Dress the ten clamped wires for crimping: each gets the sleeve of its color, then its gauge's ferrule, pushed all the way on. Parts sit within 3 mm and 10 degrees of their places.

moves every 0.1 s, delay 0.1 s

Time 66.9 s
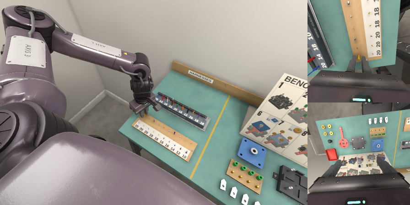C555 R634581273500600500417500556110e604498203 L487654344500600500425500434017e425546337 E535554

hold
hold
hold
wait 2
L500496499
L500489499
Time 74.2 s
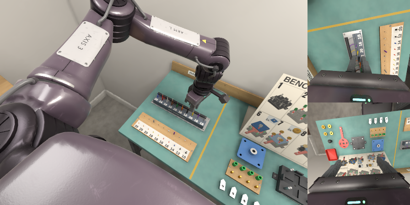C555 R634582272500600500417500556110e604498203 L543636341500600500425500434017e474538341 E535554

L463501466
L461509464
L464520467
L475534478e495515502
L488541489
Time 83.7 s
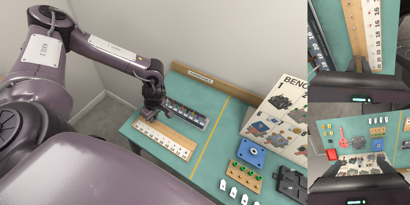C555 R634582273500600500417500556110e604498203 L499655337500600500425500434017e435547341 E535554

hold
hold
hold
hold
hold
L500499499
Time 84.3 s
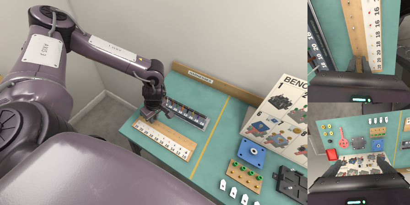C555 R634582273500600500417500556110e604498203 L499655337500600500425500434017e435548341 E535554

hold
hold
hold
L499500499500500500483
hold
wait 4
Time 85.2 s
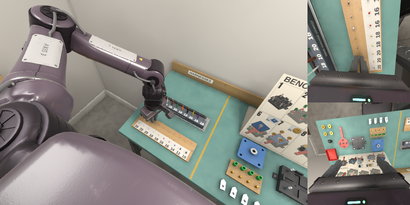C555 R634582273500600500417500556110e604498203 L499655337500600500425500434004e436548341 E535554

hold
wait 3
L499495499
L500489499
L501476499
L503464499
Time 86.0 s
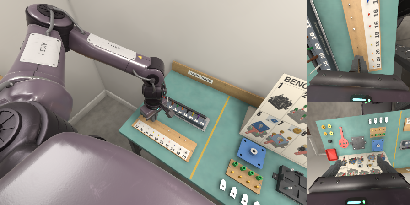C555 R634582273500600500417500556110e604498203 L499650337500600500425500434004e434546340 E535554

L513458499
L524460498
L537471498
L546485498
L550494497e552493505
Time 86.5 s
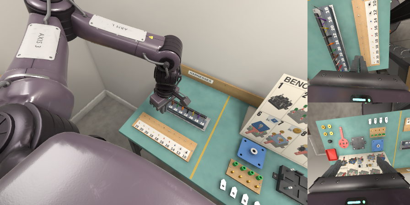C555 R634582273500600500417500556110e605498203 L512633337500600500425500434004e441539342 E535554

L550498496e554488500
L550499496e553489496
L549499497e551496493
L548499497
L546500498
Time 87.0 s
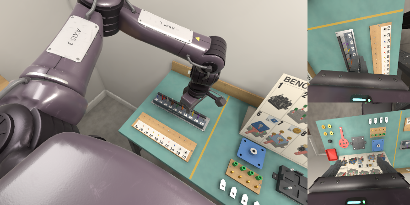C555 R634582272500600500417500556110e604498203 L540632336499600500425499434004e469535342 E535554

L539500498
L529500498
L516501499
L504503500
L498504500
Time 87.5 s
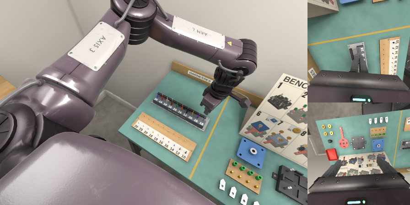C555 R633582273500600500417500556110e603498203 L556633335500600500425500434004e487537336 E535554

L498505500
L499504500
L499503500
hold
L498500499
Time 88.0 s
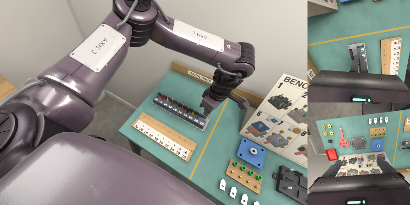C555 R633582272500600500417500556110e604498203 L557636335500600500425500434004e487538336 E535554

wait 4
L498499500
hold
hold
hold
L498501500
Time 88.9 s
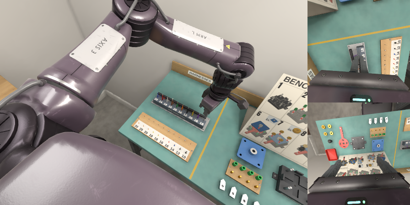C555 R633582273500600500417500556110e604498203 L556635335500600500425500434004e487538336 E535554

L498503500
L498505499
L498506499
L498507499
L498508500
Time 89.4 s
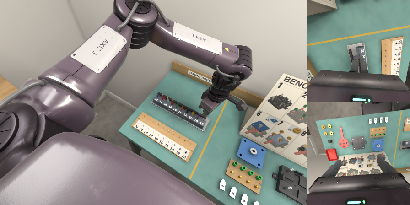C555 R633582273500600500417500556110e604498203 L556638335500600500425500434004e487539337 E535554

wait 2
L499499499
hold
L498500499
L498504500
L499508500
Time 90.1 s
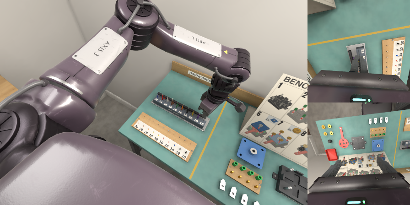C555 R633582272500600500417500556110e604498203 L556640335500600500425500434004e488541337 E535554

L499512500
L498514500
L498513499
L499510499
L498506500
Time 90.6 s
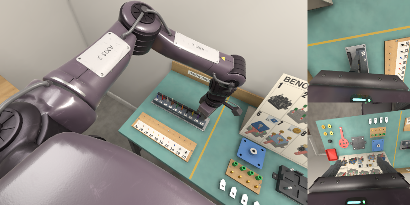C555 R633582272500600500417500556110e604498203 L556647335500600500425500434004e489545336 E535554

L498503500500500500513
hold
L499500499
hold
hold
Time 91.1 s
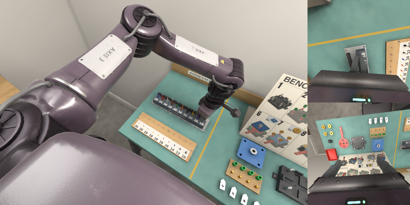C555 R633582272500600500417500556110e604498203 L556649335500600500425500434005e490546336 E535554

hold
hold
hold
L498493500
L498485500
L498474500
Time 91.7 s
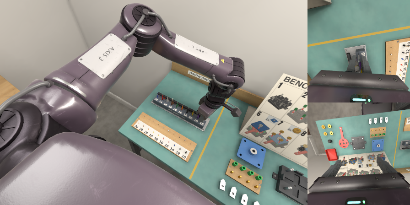C555 R633582272500600500417500556110e604498203 L556646335500600500425500434017e489544336 E535554

L496467499
L487474499
L475487499
L461496501
L450499501
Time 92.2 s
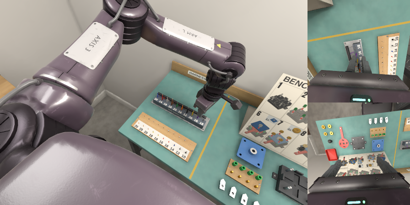C555 R633582273500600500417500556110e603498203 L546635335500600500425500434017e478537340 E535554

L444500501
L444499500
L444499500
L445500500e451497499
L445500500
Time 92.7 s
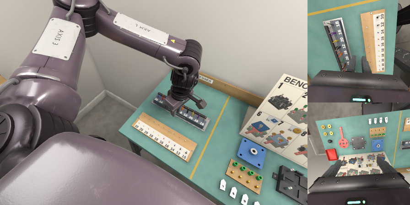C555 R634582272500600500417500556110e604498203 L517635335500600500425500434017e449536343 E535554

L445500500
L445500500
L446502500
L450513500500500500500
L458525500
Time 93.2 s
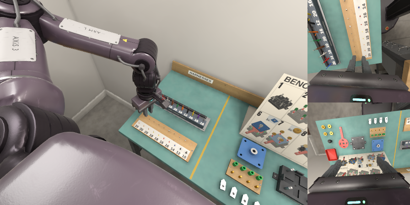C555 R634582273500600500417500556110e604498203 L488638335501600500425500434017e420541334 E535554

L473537499
L488543500e499522502
L497534500
L499519499
L500508499
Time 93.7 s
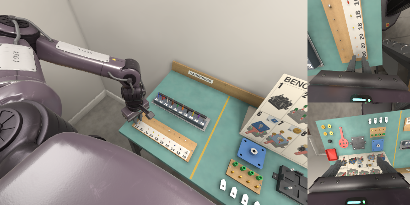C555 R634582273500600500417500556110e604498203 L481656335500600500425500434017e416550332 E535554

L500504498
L500503499
hold
hold
hold
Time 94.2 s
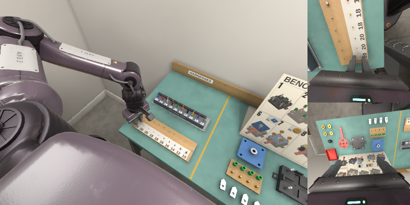C555 R634582273500600500417500556110e604498203 L481657335500600500425500434017e417550333 E535554

hold
hold
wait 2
L500500499
L500500498
hold
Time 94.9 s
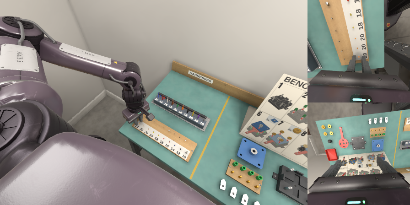C555 R634582273500600500417500556110e604498203 L481657335500600500425500434017e417550333 E535554

hold
hold
L500499499500500500483
hold
hold
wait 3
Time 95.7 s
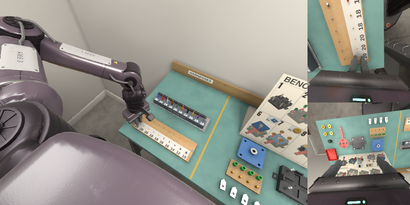C555 R634582273500600500417500556110e604498203 L481657335500600500425500434003e417550333 E535554

hold
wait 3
L499495499
L499487499
L501472501
L503459504
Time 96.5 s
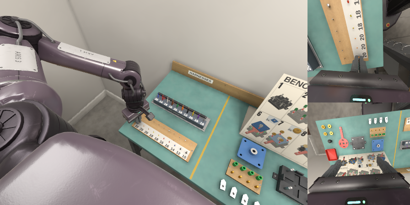C555 R634582273500600500417500556110e604498203 L481655335500600500425500434003e416549332 E535554

L510456514
L518461526
L525475536
L529489542e536488518
L530497544
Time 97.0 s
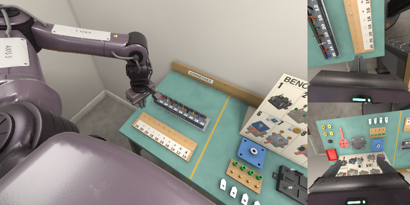C555 R634582273500600500417500556110e605498204 L490635349500600500425500434003e424542336 E535554

L530498544
L525499537
L520500528e532494508
L511502516e521492504
L504503507e512496502
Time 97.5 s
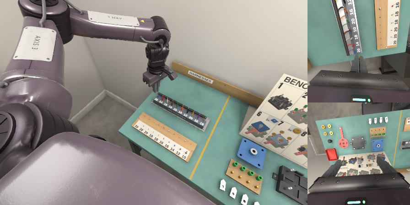C555 R634582272500600500417500556110e604498203 L503635367500600499425499434003e438540341 E535554

L500504501
L499505499
L499504499
L499503499
hold
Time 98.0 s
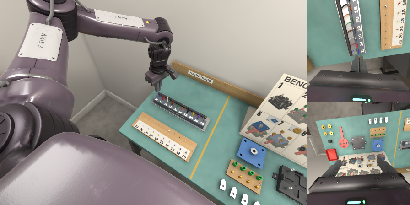C555 R634582272500600500417500556110e604498203 L504637370500600500425500434003e441539342 E535554

L499500499
hold
hold
L499501499
L499503499
L499504499
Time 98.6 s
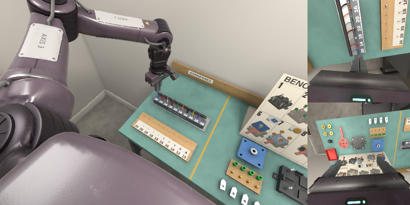C555 R634582272500600500417500556110e604498203 L504638370500600500425500434003e441540342 E535554

L499504499
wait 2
L500499499
hold
L500500499
L499502499
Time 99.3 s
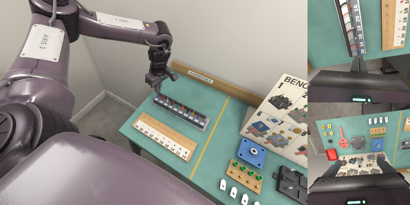C555 R634582272500600500417500556110e604498203 L504640370500600500425500434003e441540342 E535554

L499504499
L499505499
L499505499
L499505499
L499504499
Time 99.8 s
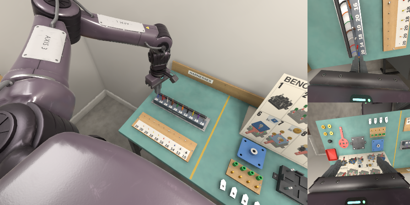C555 R634582272500600500417500556110e604498203 L504642370500600500425500434003e442541342 E535554

hold
L499503499500500500514
hold
hold
hold
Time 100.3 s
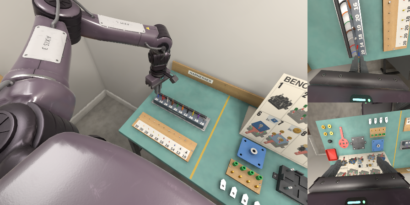C555 R634582273500600500417500556110e604498203 L504643370500600500425500434017e442542342 E535554

hold
hold
hold
hold
L500493499
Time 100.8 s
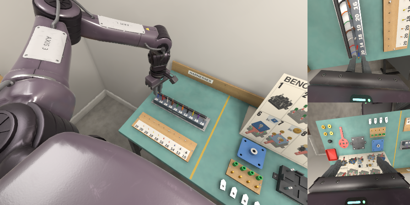C555 R634582272500600500417500556110e604498203 L504643370500600500425500434017e442542342 E535554

L500487499
L500482496
L501481491
L505486478
L509495465
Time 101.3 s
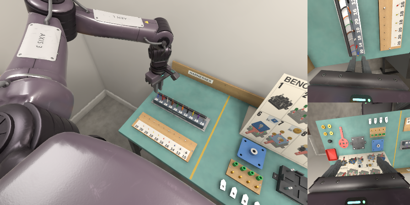C555 R634582272500600500417500556110e604498203 L505635365500600500425500434017e440539341 E535554

L512499456
L513500451
L513500450e513498502
L513500450
L514499450
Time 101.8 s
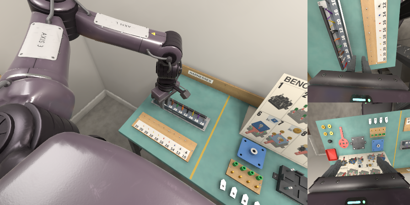C555 R634582273500600500417500556110e604498203 L512635343500600500425500434017e442539342 E535554

L513499449
L513501450
L513504451
L511515456
L509527465
